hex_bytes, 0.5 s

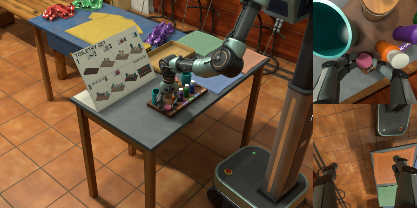R 729 913 1962, 0 100 0, -76 0 -65, 126, tips 0 -75 146, 12 74 147, -12 74 147. L 62 1079 1422, 0 100 0, 99 0 12, 30, tips 0 24 145, 12 -24 146, -12 -24 146. Base. Camera 1117, 0 60 80, 100 -1 0

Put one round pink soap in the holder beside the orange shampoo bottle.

8008008008008008000008008008008008008008008008007FB80480B800800800B8280087681A80079281680079A80D800800800
